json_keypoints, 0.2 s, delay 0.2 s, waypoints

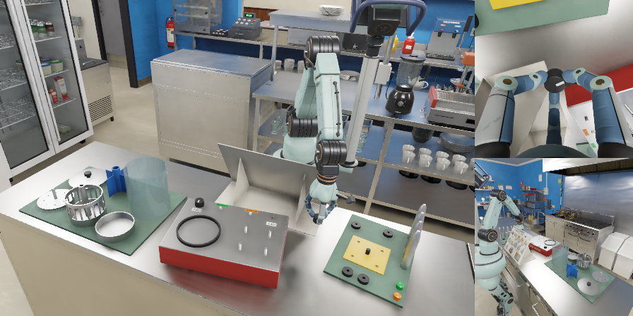R 376 175 117, 0 1 -100, 69 -72 -1, 26, tips 0 -19 145, 18 12 145, -19 12 146. Base. Camera 1302 254 852, -80 -33 -50, -40 91 3
{"arm": {"points": [375.8, 174.0, 236.9, 359.7, 191.6, 117.1, 391.4, 158.4, 116.7], "thumb": [0.0, -18.7, 145.2], "index": [18.2, 11.5, 145.3], "middle": [-19.2, 11.8, 145.8]}, "base": [0.0, 0.0, 0.000]}

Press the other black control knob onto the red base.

{"arm": {"points": [406.8, 79.5, 256.9, 396.0, 91.4, 136.9, 417.5, 67.5, 136.9], "thumb": [0.0, 8.5, 127.6], "index": [-15.5, -9.0, 118.4], "middle": [16.0, -9.4, 117.7]}, "base": [-0.2, 0.0, 0.000]}
